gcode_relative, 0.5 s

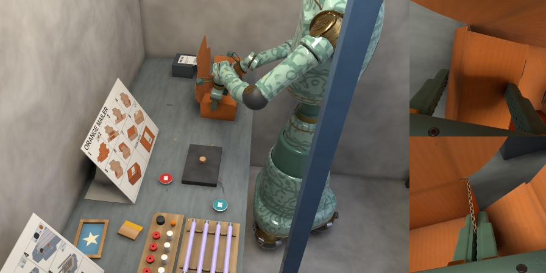R 449 -147 855, 78 -4 -62, -6 -100 0, 2. L 430 63 886, 15 -28 -95, -8 -96 27, 73. Base. Camera 251 1500 1968, 12 -74 -67, -99 -16 1

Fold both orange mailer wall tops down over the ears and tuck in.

T1 G91 G1 X0.0 Y0.0 Z0.0 A0.0 B0.0 C0.0 S0.4
T2 G91 G1 X-1.9 Y16.1 Z-51.7 A14.1 B-2.7 C2.3 S63.7
